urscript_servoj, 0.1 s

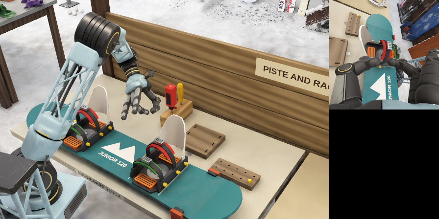R joints 35 37 41 106 -53 98 -141, 555 -215 272, -52 -60 -61, -85 34 40, 18, tips 0 -22 158, 30 118 163, 0 19 160, -30 124 158. Torso joints 544. Base. Camera -652 -810 1239, 75 33 -58, 36 -93 -6
servoj([0.6072, 0.6423, 0.7074, 1.8436, -0.9257, 1.7021, -2.4621])
rq_move(225)
set_thumb([0.000, -0.022, 0.158])
set_index([0.030, 0.118, 0.163])
set_middle([0.000, 0.019, 0.160])
set_ring([-0.030, 0.124, 0.158])
set_torso([0.544])
set_base([0.000, 0.000, 0.0000])

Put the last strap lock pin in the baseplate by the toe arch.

servoj([0.6724, 0.6512, 0.6887, 1.7314, -0.8009, 1.7483, -2.4657])
set_index([0.030, 0.123, 0.159])
set_ring([-0.030, 0.125, 0.157])
set_base([0.000, 0.000, -0.0002])
